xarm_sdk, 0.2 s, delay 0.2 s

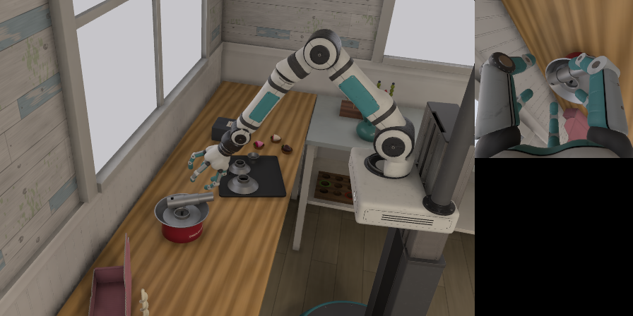R 683 -112 983, 55 -8 -83, -6 99 -14, 90, tips 0 -59 147, 49 -16 147, 29 41 147, -29 41 147, -47 -15 147. Base. Camera 418 1352 2004, 8 -84 -53, -99 -12 5
arm.set_servo_cartesian([683.1, -112.0, 982.6, -170.7, 32.4, -171.6])
arm.set_gripper_position(483)
arm.move_thumb(0.0, -58.8, 146.8)
arm.move_index(48.9, -15.7, 147.0)
arm.move_middle(29.2, 40.7, 146.9)
arm.move_ring(-29.2, 40.5, 146.9)
arm.move_little(-46.9, -15.1, 146.7)
base.move(0.0, 0.0, 0.0)

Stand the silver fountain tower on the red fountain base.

arm.set_servo_cartesian([654.2, -113.7, 966.6, -180.4, 47.6, -177.2])
arm.set_gripper_position(389)
arm.move_thumb(0.0, -46.5, 146.8)
arm.move_index(40.1, -13.0, 146.6)
arm.move_middle(24.7, 33.5, 146.4)
arm.move_ring(-24.7, 33.3, 146.5)
arm.move_little(-39.4, -12.9, 146.2)
